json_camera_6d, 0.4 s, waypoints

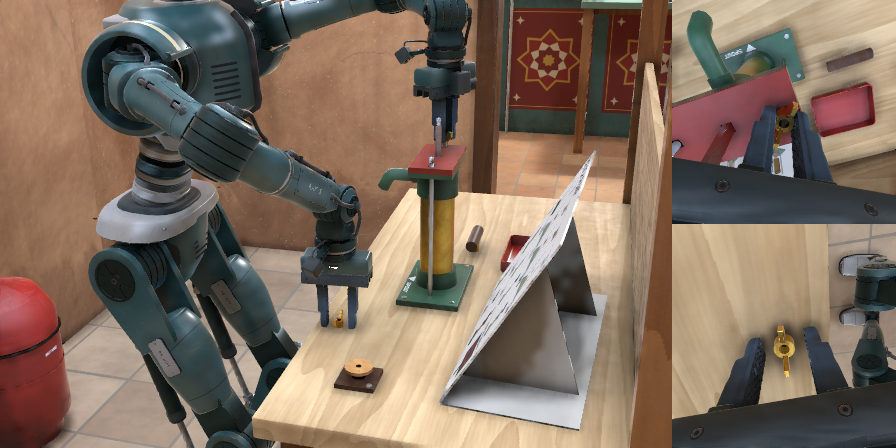R 4 160 1417, 3 93 37, -98 -5 21, 36. L 192 -160 1498, 4 93 37, 76 -26 60, 16. Base. Camera 681, -3 -93 -37
{"right": {"position": [0.004, 0.160, 1.417], "rotation": [-0.212, 0.367, -0.906, -0.977, -0.050, 0.208], "gripper": 0.036}, "left": {"position": [0.192, -0.160, 1.498], "rotation": [-0.650, -0.256, 0.716, 0.759, -0.263, 0.595], "gripper": 0.016}, "base": [0.000, 0.000, 0.000]}

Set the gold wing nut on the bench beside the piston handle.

{"right": {"position": [0.003, 0.101, 1.394], "rotation": [-0.212, 0.367, -0.906, -0.977, -0.050, 0.208], "gripper": 0.086}, "left": {"position": [0.192, -0.183, 1.505], "rotation": [-0.630, -0.263, 0.731, 0.776, -0.256, 0.577], "gripper": 0.008}, "base": [0.000, 0.000, 0.000]}
